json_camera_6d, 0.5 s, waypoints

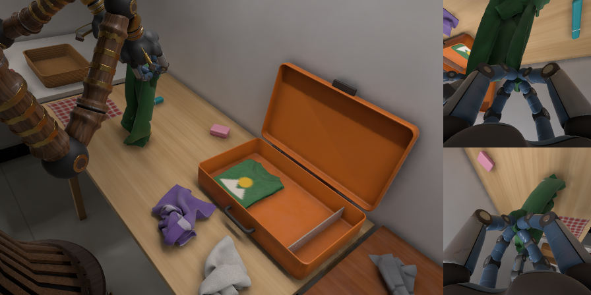R -233 -251 1136, 9 41 91, -95 -22 20, 11, tips 0 -16 175, 12 0 173, -2 15 174, -13 -2 173. L -315 -320 1215, 43 69 58, -81 1 59, 8, tips 0 15 176, 14 2 174, 2 -12 174, -12 1 174. Base. Camera 850, 8 -79 -61
{"right": {"position": [-0.233, -0.251, 1.136], "rotation": [-0.283, 0.883, -0.376, -0.955, -0.221, 0.199], "gripper": 0.011, "thumb": [0.000, -0.016, 0.175], "index": [0.012, 0.000, 0.173], "middle": [-0.002, 0.015, 0.174], "ring": [-0.013, -0.002, 0.173]}, "left": {"position": [-0.315, -0.320, 1.215], "rotation": [-0.403, 0.720, -0.565, -0.810, 0.006, 0.587], "gripper": 0.008, "thumb": [0.000, 0.015, 0.176], "index": [0.014, 0.002, 0.174], "middle": [0.002, -0.012, 0.174], "ring": [-0.012, 0.001, 0.174]}, "base": [0.000, 0.000, 0.000]}

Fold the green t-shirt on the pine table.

{"right": {"position": [-0.233, -0.254, 1.136], "rotation": [-0.263, 0.888, -0.377, -0.961, -0.207, 0.181], "gripper": 0.000, "thumb": [0.000, -0.001, 0.166], "index": [-0.007, 0.000, 0.160], "middle": [0.000, -0.006, 0.160], "ring": [0.007, 0.000, 0.160]}, "left": {"position": [-0.318, -0.322, 1.214], "rotation": [-0.378, 0.730, -0.569, -0.824, 0.015, 0.566], "gripper": 0.000, "thumb": [0.000, -0.001, 0.165], "index": [-0.008, 0.000, 0.159], "middle": [0.000, 0.010, 0.159], "ring": [0.010, 0.000, 0.160]}, "base": [0.000, 0.000, 0.000]}
